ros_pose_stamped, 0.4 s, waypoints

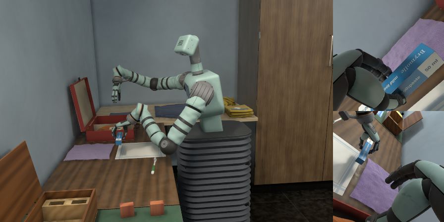R 549 -217 263, 1 6 -100, 25 97 6, 61, tips 13 2 104, 18 76 105, 3 76 105. L 522 57 101, 21 0 -98, -98 -1 -21, 26, tips 14 -18 105, 18 -57 105, 4 -57 105. Base. Camera 328 1691 625, -5 -97 -23, -100 6 -3
right_pose: {position: {x: 0.5494, y: -0.2169, z: 0.2628}, orientation: {x: 0.126, y: 0.992, z: 0.029, w: 0.000}}
right_gripper: {position: 0.0606}
right_thumb: {thumb_x: 0.0128, thumb_y: 0.0025, thumb_z: 0.1042}
right_index: {index_x: 0.0181, index_y: 0.0756, index_z: 0.1054}
right_middle: {middle_x: 0.0032, middle_y: 0.0758, middle_z: 0.1054}
left_pose: {position: {x: 0.5223, y: 0.0568, z: 0.1006}, orientation: {x: -0.707, y: 0.699, z: -0.077, w: 0.075}}
left_gripper: {position: 0.0265}
left_thumb: {thumb_x: 0.0135, thumb_y: -0.0179, thumb_z: 0.1048}
left_index: {index_x: 0.0179, index_y: -0.0568, index_z: 0.1055}
left_middle: {middle_x: 0.0035, middle_y: -0.0571, middle_z: 0.1050}
base: {forward: 0.0000, left: 0.0000, turn_left: 0.000}

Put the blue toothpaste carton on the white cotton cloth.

right_pose: {position: {x: 0.5431, y: -0.2170, z: 0.2666}, orientation: {x: 0.126, y: 0.992, z: 0.030, w: 0.003}}
right_gripper: {position: 0.0608}
right_thumb: {thumb_x: 0.0129, thumb_y: 0.0027, thumb_z: 0.1042}
right_index: {index_x: 0.0182, index_y: 0.0755, index_z: 0.1054}
right_middle: {middle_x: 0.0029, middle_y: 0.0764, middle_z: 0.1049}
left_pose: {position: {x: 0.5170, y: 0.0565, z: 0.1044}, orientation: {x: -0.706, y: 0.699, z: -0.079, w: 0.077}}
left_gripper: {position: 0.0119}
left_thumb: {thumb_x: 0.0138, thumb_y: -0.0260, thumb_z: 0.1028}
left_index: {index_x: 0.0170, index_y: -0.0526, index_z: 0.1041}
left_middle: {middle_x: 0.0036, middle_y: -0.0549, middle_z: 0.1044}
base: {forward: -0.0582, left: 0.0000, turn_left: 0.000}
